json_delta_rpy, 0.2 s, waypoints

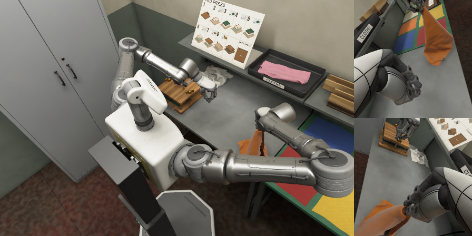R 522 -212 1063, 0 0 -100, 49 87 0, 0, tips 17 41 135, 27 52 135, 5 51 134, -11 46 60. L 522 118 1036, 0 0 -100, -46 89 0, 0, tips 18 -44 133, 26 -55 135, 6 -53 134, -11 -45 65. Base. Camera -182 -551 2050, 37 53 -76, 71 -69 -14

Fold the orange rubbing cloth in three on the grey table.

{"right": {"position": {"x": -1.7, "y": 3.2, "z": -4.0}, "rotation": {"roll": 0.0, "pitch": 0.1, "yaw": 1.0}, "thumb": {"thumb_x": 2.9, "thumb_y": 22.2, "thumb_z": -8.9}, "index": {"index_x": -4.3, "index_y": -10.1, "index_z": -3.8}, "middle": {"middle_x": 1.3, "middle_y": -6.3, "middle_z": -3.9}, "ring": {"ring_x": 0.0, "ring_y": -0.8, "ring_z": 0.6}}, "left": {"position": {"x": -2.3, "y": 25.2, "z": 20.0}, "rotation": {"roll": 0.0, "pitch": 0.1, "yaw": 2.0}, "thumb": {"thumb_x": 0.2, "thumb_y": -2.3, "thumb_z": -0.7}, "index": {"index_x": 0.1, "index_y": 0.8, "index_z": 0.0}, "middle": {"middle_x": 0.0, "middle_y": 0.3, "middle_z": -0.1}, "ring": {"ring_x": 0.0, "ring_y": 0.0, "ring_z": 0.1}}, "base": {"forward": -0.3, "left": 0.7, "turn_left": 0.0}}
